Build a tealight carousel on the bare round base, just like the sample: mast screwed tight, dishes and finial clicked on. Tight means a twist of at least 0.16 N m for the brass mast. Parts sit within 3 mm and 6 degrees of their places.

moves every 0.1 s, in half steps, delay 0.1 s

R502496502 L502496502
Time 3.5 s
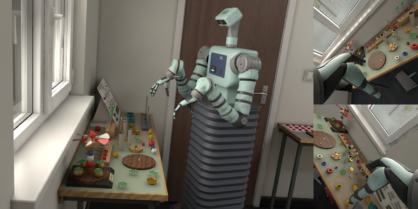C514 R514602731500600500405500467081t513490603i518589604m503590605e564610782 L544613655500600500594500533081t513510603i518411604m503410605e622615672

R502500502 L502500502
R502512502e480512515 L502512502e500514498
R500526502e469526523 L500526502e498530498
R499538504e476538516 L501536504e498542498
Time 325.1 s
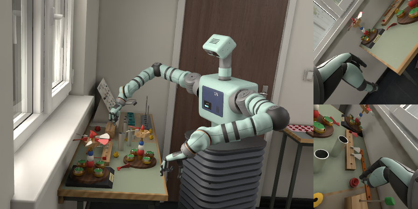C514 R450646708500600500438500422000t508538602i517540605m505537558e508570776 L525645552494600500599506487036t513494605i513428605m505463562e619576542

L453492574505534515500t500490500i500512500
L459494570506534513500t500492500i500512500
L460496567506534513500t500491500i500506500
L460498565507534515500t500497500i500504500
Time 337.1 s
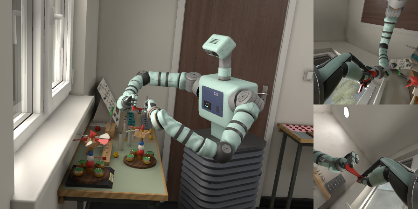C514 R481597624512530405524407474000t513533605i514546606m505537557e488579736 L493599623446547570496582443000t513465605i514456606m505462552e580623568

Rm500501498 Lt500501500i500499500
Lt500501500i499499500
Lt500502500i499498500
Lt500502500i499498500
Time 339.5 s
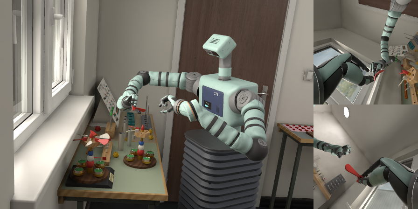C514 R482597623512530405524407474000t513533605i514546606m505538554e488579736 L514590600438564546526572436007t513475605i513446606m505463562e608610549

L547494466491472479500
L547494466491472479500
L546492468491472479500
L546492470493472479500
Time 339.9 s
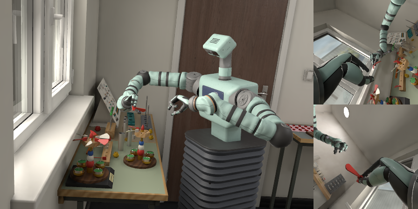C514 R482597623512530405524407474000t513533605i514546606m505538554e488579735 L525590591441576527551561439007t513475605i513446606m505463562e626592544

L546494468493472479500
L545494466492472477500
L544494471494472477500
L544494473496474476500
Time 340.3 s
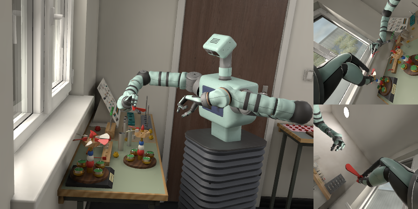C514 R482597623512530405524407474000t513533605i514546606m505538554e488579735 L535589583451586511572548450007t513475605i513446606m505463562e642569548

L546494468496474476500
L547494464498472476500
L549494462500470476500
L550494461500472476500
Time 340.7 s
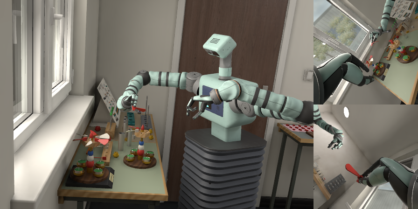C514 R482597623512530405524407474000t513533605i514546606m505538554e488579735 L545589575466594501589532467007t513475605i513446606m505463562e649569551

L552494461500474474500
L556496459502472473500
L559496454504472475500
L561496452504476477500
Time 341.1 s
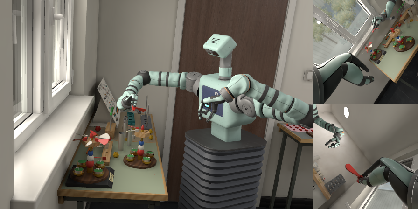C514 R482597624512530405524407474000t513533605i514546606m505538554e488579735 L558589566485599497598515487007t513475605i513446606m505463562e654573552

L559498454505480479500
L547500464504486485500
L533500478502492489500
L517498491
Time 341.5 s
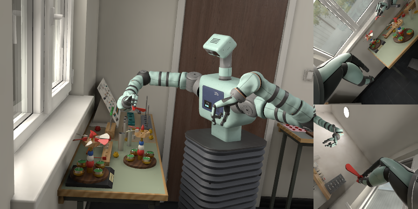C514 R482597623512530405524407474000t513533605i514546606m505538554e488579735 L568589557497600499600503500007t513475605i513446606m505463562e659577555

hold
hold
L502498502
hold
